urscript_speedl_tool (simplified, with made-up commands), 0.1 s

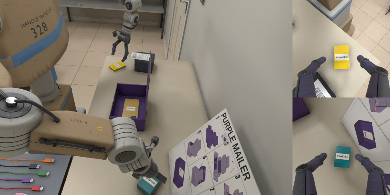R 50 622 339, 24 91 33, 83 -2 -56, 75, tips 0 -46 146, 0 45 147. L -133 625 1079, -31 91 -29, -68 0 73, 83, tips 0 50 146, 0 -49 147. Base. Camera 702, 4 66 75, 100 -6 0

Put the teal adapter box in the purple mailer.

right: speedl(in_tool([-0.007, 0.004, -0.006, 0.00, 0.00, 0.00]), a=5)
right: rq_move(103)
right: set_thumb([0.000, 0.000, 0.000])
right: set_index([0.000, 0.000, 0.000])
left: speedl(in_tool([0.000, 0.000, 0.000, 0.00, 0.00, 0.00]), a=5)
left: rq_move(86)
left: set_thumb([0.000, 0.000, 0.000])
left: set_index([0.000, 0.000, 0.000])
set_base([0.000, 0.000, 0.00])
